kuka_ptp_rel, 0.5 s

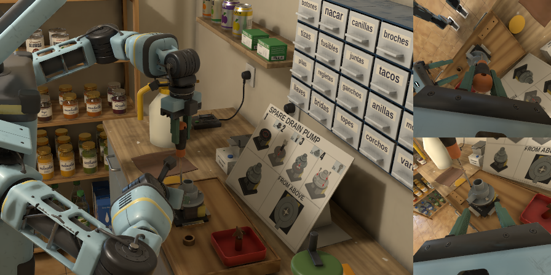R joints 72 54 -86 130 -148 38 44, 420 -78 152, 54 65 -53, 77 -64 1, 56. L joints 113 15 -96 81 -74 91 6, 471 38 269, 0 0 -100, 87 49 0, 32. Torso joints 518. Base. Camera 79 -1225 877, 32 85 -42, 94 -33 3

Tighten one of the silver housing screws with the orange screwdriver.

R: PTP_REL {A1 0.05, A2 0.07, A3 0.04, A4 0.11, A5 -0.01, A6 0.04, A7 0.01}
L: PTP_REL {A1 3.80, A2 -1.28, A3 -5.36, A4 -0.10, A5 4.41, A6 -3.55, A7 63.65}
L: GRIP(0.0)
